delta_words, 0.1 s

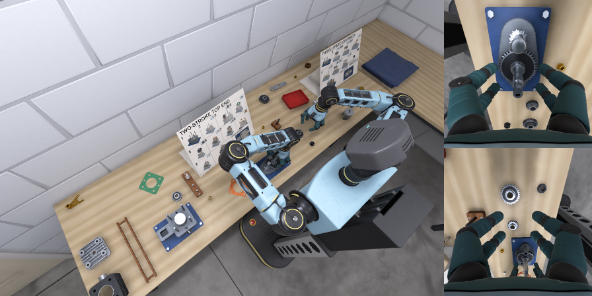R 506 909 633, 0 100 0, 60 0 -80, 42, tips 19 -29 131, 19 29 131, -19 29 131, -19 -29 131. L 326 984 460, 0 100 0, -60 0 80, 60, tips 18 38 131, 19 -38 131, -19 -39 131, -19 39 131. Base. Camera 1068, 4 88 46, 100 -4 0

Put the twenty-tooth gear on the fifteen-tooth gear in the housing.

R left 52 down 22 near 25 tipaway 0 open 1t500500500i500500500m500500500r500499500 L left 18 up 47 near 9 ccw 9 close 21t500488500i500512500m500512500r500488500 B500500500
